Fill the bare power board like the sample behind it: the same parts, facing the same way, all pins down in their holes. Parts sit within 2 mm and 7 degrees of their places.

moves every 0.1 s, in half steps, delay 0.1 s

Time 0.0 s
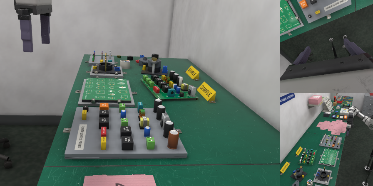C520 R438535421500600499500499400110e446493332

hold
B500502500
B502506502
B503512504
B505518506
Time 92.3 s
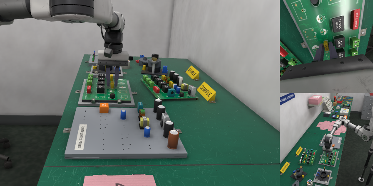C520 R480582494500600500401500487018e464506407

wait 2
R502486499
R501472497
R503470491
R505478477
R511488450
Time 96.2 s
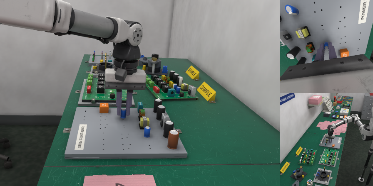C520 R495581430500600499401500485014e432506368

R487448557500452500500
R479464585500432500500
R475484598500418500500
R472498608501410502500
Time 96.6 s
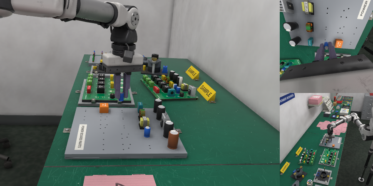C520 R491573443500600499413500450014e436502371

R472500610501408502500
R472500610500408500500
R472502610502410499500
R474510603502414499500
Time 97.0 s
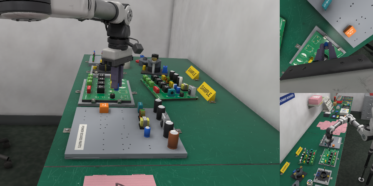C520 R486573466500600498461499408014e448504382

R477518591500422500500
R482524569500442500500
R489524544500464500500
R494516521502484499500
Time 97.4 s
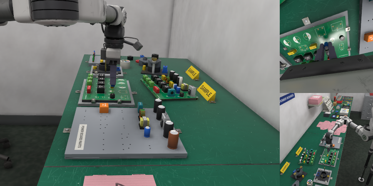C520 R482577483501600499508499400014e458507395

hold
hold
hold
R501504497
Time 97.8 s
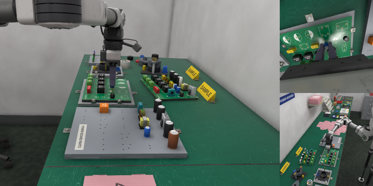C520 R481578484501600500513499401014e459508397

R501510497
R500514500
R501512502
R500512500
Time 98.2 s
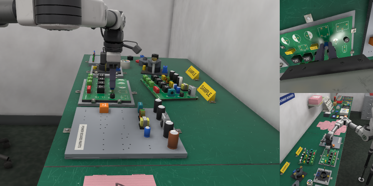C520 R481580484501600499513499401014e459509397

R500512500
hold
R500504500
hold
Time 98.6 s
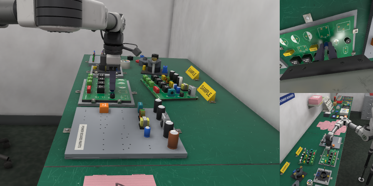C520 R481582484501600500512499401014e460510397

hold
R500500500498500501510
R500500500498500501507
hold
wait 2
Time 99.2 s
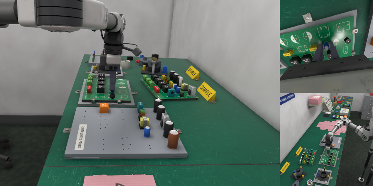C520 R481582484501600499512499401024e460510397

hold
hold
hold
R500486500
R500472500
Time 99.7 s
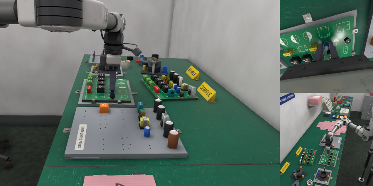C520 R481582484501600499512499401021e460510397

R501468497
R504476492
R512486473
R520494450
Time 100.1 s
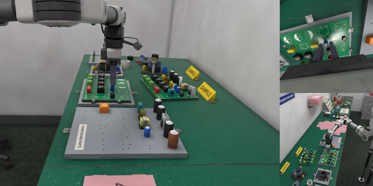C520 R482576483501600499513499401021e459507397

R531500421
R540500401500500500503e453510431
R544500387
R545500385
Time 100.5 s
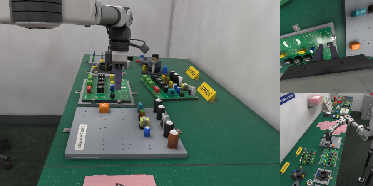C520 R488576466501600499512499401021e452508386

R545500385
R545500385500500500500
R545500385
R547500384
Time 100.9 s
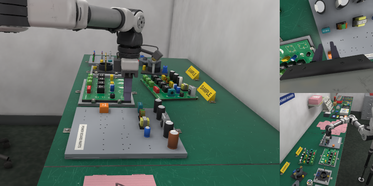C520 R497576442500600499512499401024e441509374

R547500386
R546502387
R541506392
R538510402
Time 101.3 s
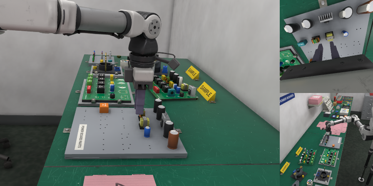C520 R507576419500600500512500401024e433510368

R529514428
R519514454
R508510479
hold
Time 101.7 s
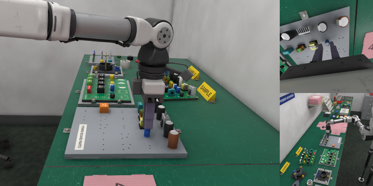C520 R512578406500600500512500401024e431512366

R500500500500500500500
hold
R501502502
R501512502
R500522500
R500524500
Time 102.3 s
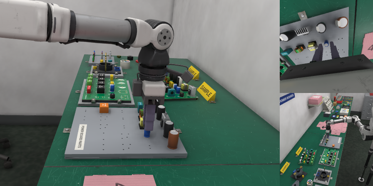C520 R512579406500600500513500401024e431513366

R500518500
hold
R500502500
hold
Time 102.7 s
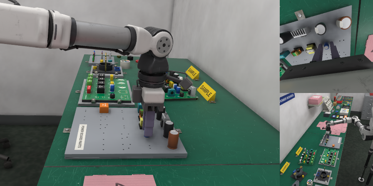C520 R512583406500600500513500401024e431514366

R500500500500500500475
hold
hold
hold
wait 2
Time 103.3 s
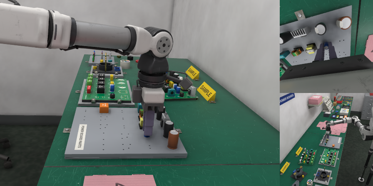C520 R512583406500600500513500401014e431514366

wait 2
R500484500
R499466503
R495444512500508500500
R488436529500520500500
R475450559501538502500
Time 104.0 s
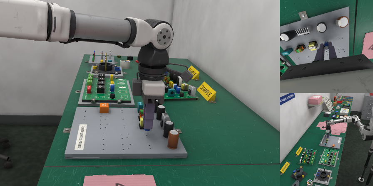C520 R511577406500600500511500401014e430511366

R464474585501554502500
R456492604500566500500
R452498612500572500500
R449500617502576499500
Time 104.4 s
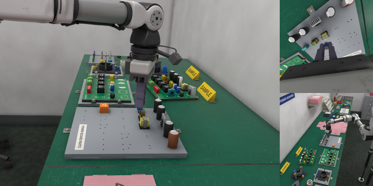C520 R505570422500600499476499403014e432505368

R449500617503578501500
R450500619503578501500
R449500617500576500500
R449500617500576500500
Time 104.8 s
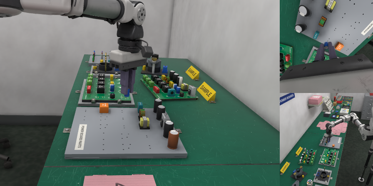C520 R495570446500600500430500428014e440501375

R450504613500576500500
R456520598501566502500
R465534581501554502500
R479536551500534500500
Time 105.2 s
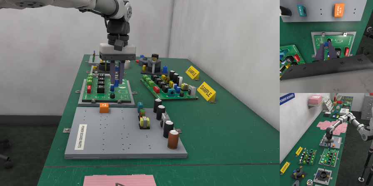C520 R485572468500600499404500471014e450497387

R490530526502518499500
R496518508
hold
hold
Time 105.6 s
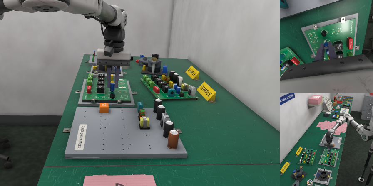C520 R482578475500600499401500487014e454499392

hold
R502506499
R502512499497500499500
R500514500
R500512500
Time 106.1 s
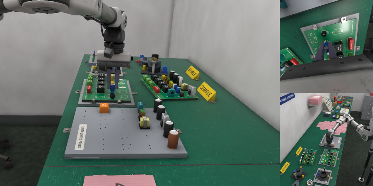C520 R482579475500600499401500487014e454500392

R500512500
R500512500
hold
hold
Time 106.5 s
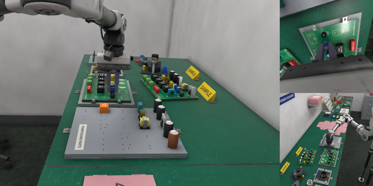C520 R482581475501600499401500487014e455501392

hold
R500500500500500500510
R500500500500500500507
hold
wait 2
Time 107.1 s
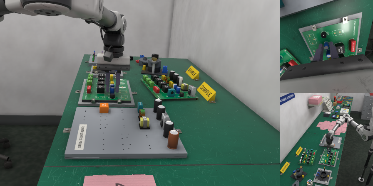C520 R482582475501600499401500487024e455501392

hold
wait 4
R500486500
R502472499
R503468497
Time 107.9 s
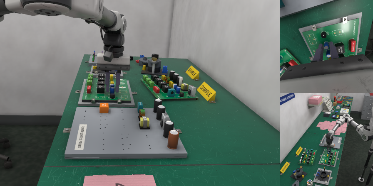C520 R482581475501600499401500487021e455500392

R508478491
R520488477
R533496458
R548498439
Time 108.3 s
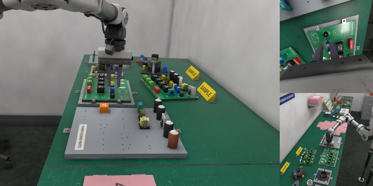C520 R484576473501600499401501487021e453498391

R559500429
R563500423
R563502423
R560502426500500500500
